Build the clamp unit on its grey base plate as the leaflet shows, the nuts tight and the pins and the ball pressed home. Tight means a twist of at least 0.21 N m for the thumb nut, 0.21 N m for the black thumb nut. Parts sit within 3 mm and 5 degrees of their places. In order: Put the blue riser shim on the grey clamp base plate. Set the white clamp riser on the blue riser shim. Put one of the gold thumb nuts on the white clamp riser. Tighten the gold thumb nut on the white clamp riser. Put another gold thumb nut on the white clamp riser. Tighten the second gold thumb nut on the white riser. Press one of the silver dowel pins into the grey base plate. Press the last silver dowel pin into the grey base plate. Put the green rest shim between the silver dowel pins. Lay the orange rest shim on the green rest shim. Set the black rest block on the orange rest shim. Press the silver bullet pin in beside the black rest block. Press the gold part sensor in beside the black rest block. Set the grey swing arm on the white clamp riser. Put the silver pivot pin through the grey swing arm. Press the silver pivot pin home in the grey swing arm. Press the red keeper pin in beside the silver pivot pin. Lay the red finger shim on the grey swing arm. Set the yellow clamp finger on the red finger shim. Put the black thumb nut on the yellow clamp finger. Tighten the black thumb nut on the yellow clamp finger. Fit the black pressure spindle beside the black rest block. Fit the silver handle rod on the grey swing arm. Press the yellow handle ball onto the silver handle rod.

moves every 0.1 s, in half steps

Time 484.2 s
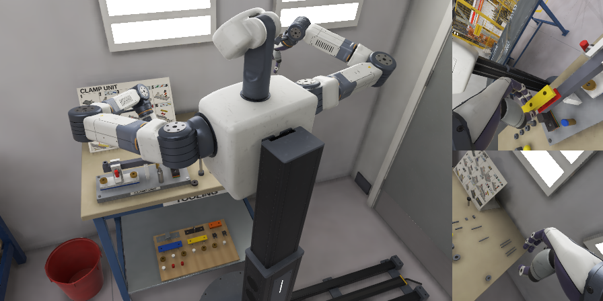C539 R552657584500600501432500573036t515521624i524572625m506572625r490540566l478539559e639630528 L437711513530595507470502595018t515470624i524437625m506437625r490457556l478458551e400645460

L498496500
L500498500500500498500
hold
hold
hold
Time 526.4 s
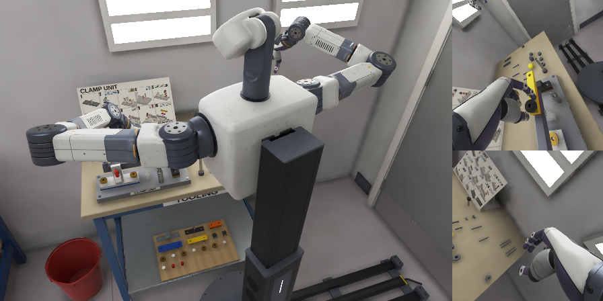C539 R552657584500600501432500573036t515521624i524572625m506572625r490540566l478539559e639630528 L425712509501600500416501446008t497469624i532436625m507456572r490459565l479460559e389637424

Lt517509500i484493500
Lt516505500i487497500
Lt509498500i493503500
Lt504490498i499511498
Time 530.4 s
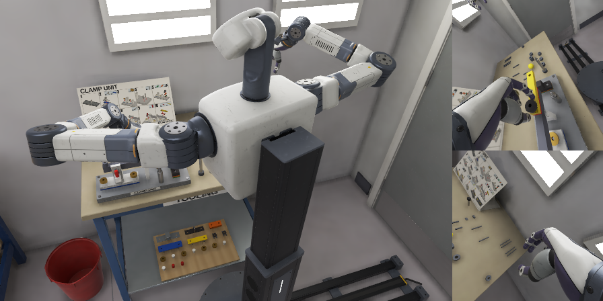C539 R552657584500600501432500573036t515521624i524572625m506572625r490540566l478539559e639630528 L425712509501600500416501446013t502472625i527433626m507456572r490459565l479460559e389637424

Lt514504499i488498499
Lt508496499i494505499
Lt503489498i500512498
Lt501485497i502515497
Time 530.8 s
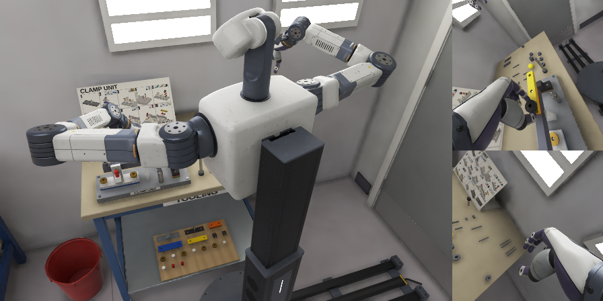C539 R552657584500600501432500573036t515521624i524572625m506572625r490540566l478539559e639630528 L425712509501600500416501446014t516473624i515433626m507456572r490459565l479460559e389637424

Lt497487497i502514497
hold
Lt497487497i503514496
Lt496486497i504515496
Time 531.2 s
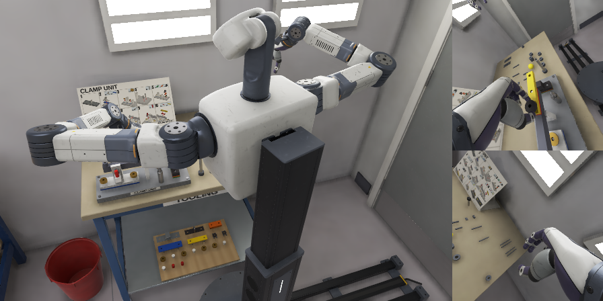C539 R552657584500600501432500573036t515521624i524572625m506572625r490540566l478539559e639630528 L425712509501600500416501446012t514472624i516434626m507456572r490459565l479460559e389637424

Lt496485497i505515495
Lt496484497i505516495
Lt497483498i503517496
Lt499483498i501517496
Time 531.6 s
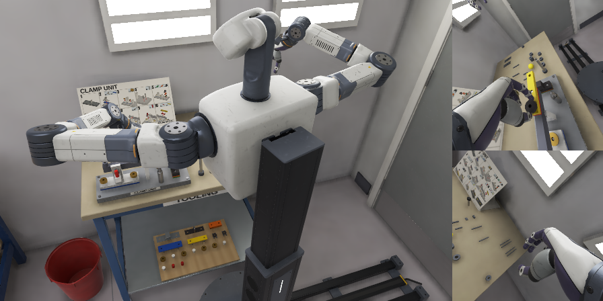C539 R552657584500600501432500573036t515521624i524572625m506572625r490540566l478539559e639630528 L425712509501600500416501446007t504468625i526436626m507456572r490459565l479460559e389637424

Lt501484498i498517496
Lt495499500i503503499
Lt494502500i504500499
Lt495504500i503499499
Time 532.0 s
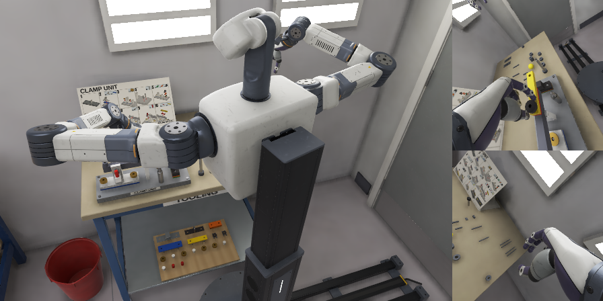C539 R552657584500600501432500573036t515521624i524572625m506572625r490540566l478539559e639630528 L425712509501600500416501446005t497467625i532438626m507456572r490459565l479460559e389637424

Lt501506500i498496500
Lt509508500i491493500
Lt516509500i485492500
Lt516507500i485495500
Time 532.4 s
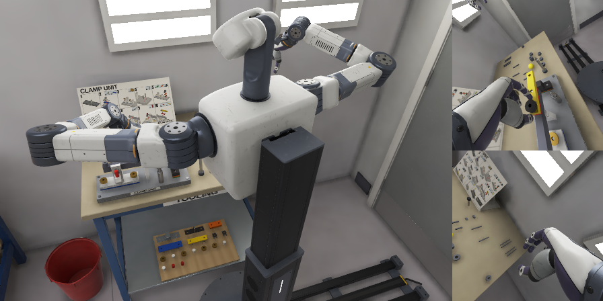C539 R552657584500600501432500573036t515521624i524572625m506572625r490540566l478539559e639630528 L425712509501600500416501446018t509475625i520430626m507456572r490459565l479460559e389637424

Lt511500499i492501500
Lt505491498i498510498
Lt501485497i501516497
Lt497486497i502515497
L500500500
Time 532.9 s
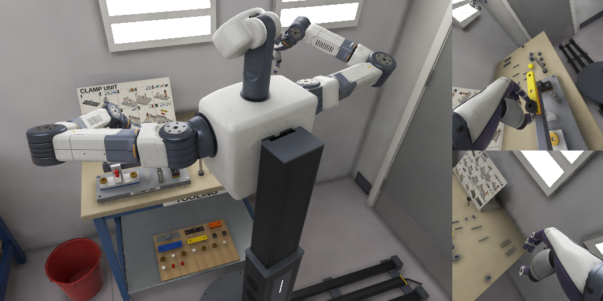C539 R552657584500600501432500573036t515521624i524572625m506572625r490540566l478539559e639630528 L425712509501600500416501446013t515472624i515433626m507456572r490459565l479460559e389637424

Lt497487497i503514496
Lt497486497i504515496
Lt496485497i505515496
Lt496484497i505516496
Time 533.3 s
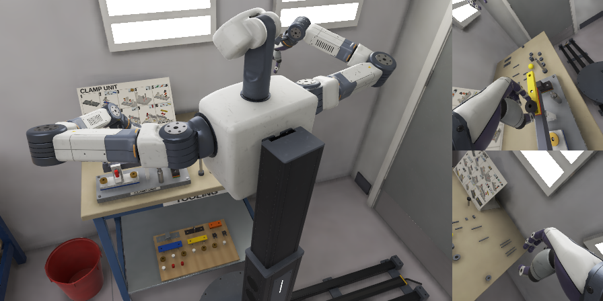C539 R552657584500600501432500573036t515521624i524572625m506572625r490540566l478539559e639630528 L425712509501600500416501446012t511472624i519434626m507456572r490459565l479460559e389637424

Lt497483497i504517495
Lt499483498
Lt501484498i500517495
Lt496499501i503504500
